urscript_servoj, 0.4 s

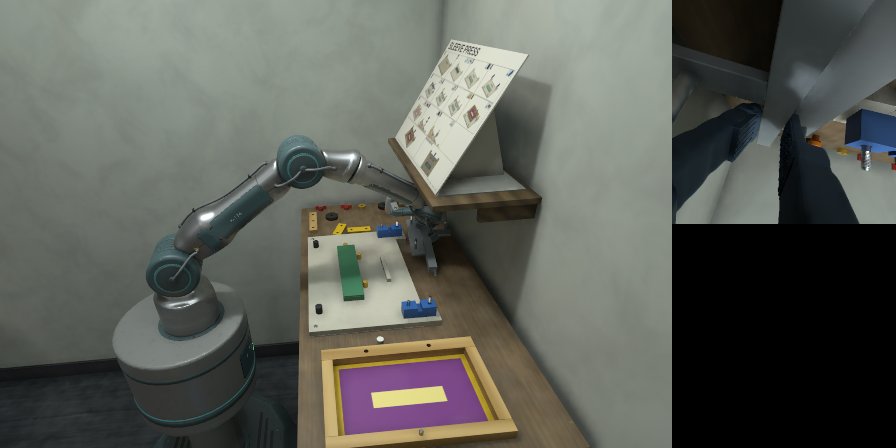R joints -7 50 72 59 59 -108, 732 275 853, 11 75 -65, -99 14 -1, 23. Torso joints 23. Base. Camera 404 -854 1491, 4 88 -48, 100 -7 -6
servoj([-0.1291, 0.8696, 1.2542, 1.0336, 1.0248, -1.8873])
rq_move(189)
set_torso([0.023])
set_base([0.000, 0.000, 0.0000])

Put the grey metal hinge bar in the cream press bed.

servoj([-0.0558, 0.6016, 1.6580, 1.1946, 0.7859, -1.9469])
rq_move(223)
set_base([0.000, 0.000, 0.0001])
